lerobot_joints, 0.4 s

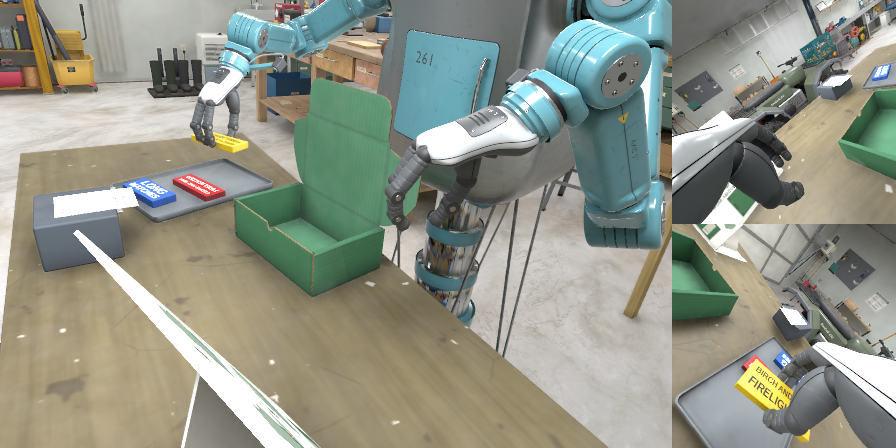R joints -7 63 2 129 50 -63 21, 392 -336 101, 0 0 -100, 97 26 0, 40, tips 15 19 124, 21 74 126, 4 75 125. L joints 18 21 9 128 45 -96 1, 443 243 178, 10 -22 -97, -93 33 -17, 34, tips 15 -23 124, 21 -71 126, 4 -72 125. Torso joints 368. Base. Camera 823 536 404, -59 -67 -46, -77 64 6
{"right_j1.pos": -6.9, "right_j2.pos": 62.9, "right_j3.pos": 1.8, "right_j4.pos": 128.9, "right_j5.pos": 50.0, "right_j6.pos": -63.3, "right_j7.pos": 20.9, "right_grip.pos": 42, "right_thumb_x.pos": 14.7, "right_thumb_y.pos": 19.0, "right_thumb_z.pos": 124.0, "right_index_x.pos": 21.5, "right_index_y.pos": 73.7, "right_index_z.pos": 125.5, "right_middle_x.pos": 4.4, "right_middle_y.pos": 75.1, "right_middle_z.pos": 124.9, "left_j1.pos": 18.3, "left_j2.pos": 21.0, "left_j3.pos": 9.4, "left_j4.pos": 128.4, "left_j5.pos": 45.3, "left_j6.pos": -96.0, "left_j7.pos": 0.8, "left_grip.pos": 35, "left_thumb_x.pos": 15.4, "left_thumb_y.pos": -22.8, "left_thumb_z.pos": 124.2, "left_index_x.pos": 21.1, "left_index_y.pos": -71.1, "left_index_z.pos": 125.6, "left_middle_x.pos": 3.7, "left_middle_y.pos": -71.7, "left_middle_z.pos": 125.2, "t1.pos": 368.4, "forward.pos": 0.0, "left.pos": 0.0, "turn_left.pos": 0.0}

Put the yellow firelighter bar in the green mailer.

{"right_j1.pos": 11.4, "right_j2.pos": 63.6, "right_j3.pos": -12.8, "right_j4.pos": 126.1, "right_j5.pos": 66.8, "right_j6.pos": -64.2, "right_j7.pos": -1.5, "right_grip.pos": 27, "right_thumb_x.pos": 15.8, "right_thumb_y.pos": 32.1, "right_thumb_z.pos": 121.5, "right_index_x.pos": 21.1, "right_index_y.pos": 63.8, "right_index_z.pos": 123.6, "right_middle_x.pos": 4.4, "right_middle_y.pos": 71.4, "right_middle_z.pos": 124.0, "left_j1.pos": 18.3, "left_j2.pos": 21.0, "left_j3.pos": 9.4, "left_j4.pos": 128.4, "left_j5.pos": 45.4, "left_j6.pos": -96.1, "left_j7.pos": 0.8, "left_grip.pos": 35, "left_thumb_x.pos": 15.8, "left_thumb_y.pos": -22.8, "left_thumb_z.pos": 124.5, "left_index_x.pos": 21.2, "left_index_y.pos": -71.1, "left_index_z.pos": 125.6, "left_middle_x.pos": 3.8, "left_middle_y.pos": -72.1, "left_middle_z.pos": 125.0, "t1.pos": 368.4, "forward.pos": 0.0, "left.pos": 0.0, "turn_left.pos": 0.0}
